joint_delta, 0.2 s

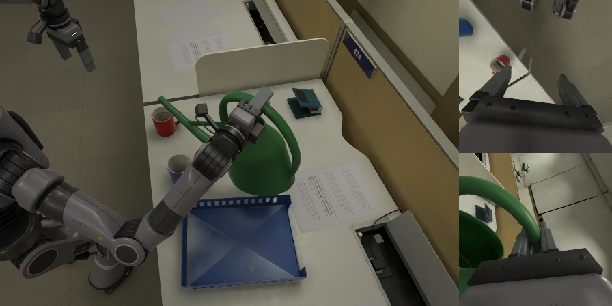R joints 11 65 41 88 -96 50 -104, 478 -639 429, 100 -3 0, 0 -14 99, 23. L joints 122 -3 -92 69 -59 98 -107, 401 -51 337, 0 0 -100, 0 100 0, 94. Torso joints 310. Camera 11 -828 925, 49 29 -82, 53 -85 1

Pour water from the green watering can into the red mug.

R499504570429549560412477 L501503500505500499502500
